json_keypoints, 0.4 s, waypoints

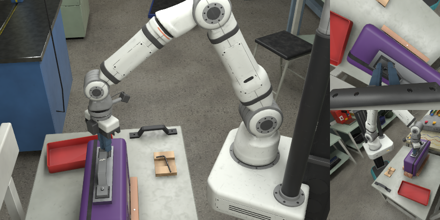R 480 245 977, -1 0 -100, -93 38 1, 13. Base. Camera -68 1035 1793, 32 -74 -59, -92 -39 -2
{"arm": {"points": [480.9, 245.7, 1097.3, 495.0, 239.0, 977.2, 464.8, 251.4, 977.4]}, "base": [0.0, 0.0, 0.000]}

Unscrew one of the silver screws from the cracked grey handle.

{"arm": {"points": [477.9, 247.1, 1096.9, 482.3, 238.8, 976.8, 471.6, 255.7, 976.9]}, "base": [0.4, 0.0, -0.001]}
